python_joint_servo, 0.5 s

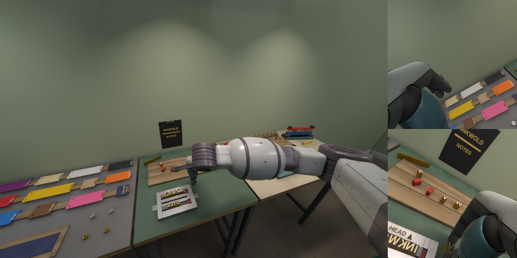R joints 89 56 -75 129 40 -89 82, 618 -181 79, -5 0 -100, 98 -19 -5, 3, tips 21 42 154, 24 75 156, 9 54 86. L joints 122 77 -56 122 87 -97 43, 560 378 478, 0 0 -100, -100 0 0, 119, tips 22 14 152, 30 -130 154, 6 -130 154. Torso joints 461. Camera 211 -32 597, 82 -31 -48, -35 -94 0
right.servo_j([1.549, 0.975, -1.317, 2.260, 0.701, -1.546, 1.423])
right.gripper.move(0.003)
right.move_thumb(0.021, 0.042, 0.154)
right.move_index(0.024, 0.075, 0.156)
right.move_middle(0.009, 0.054, 0.086)
left.servo_j([2.122, 1.343, -0.976, 2.129, 1.512, -1.695, 0.746])
left.gripper.move(0.119)
left.move_thumb(0.022, 0.014, 0.152)
left.move_index(0.030, -0.130, 0.154)
left.move_middle(0.006, -0.130, 0.154)
torso.move(0.461)

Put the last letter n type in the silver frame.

right.servo_j([1.535, 0.845, -1.349, 2.346, 0.690, -1.709, 1.554])
right.gripper.move(0.000)
right.move_thumb(0.022, 0.047, 0.153)
right.move_index(0.025, 0.070, 0.154)
left.servo_j([2.122, 1.343, -0.976, 2.130, 1.512, -1.695, 0.747])
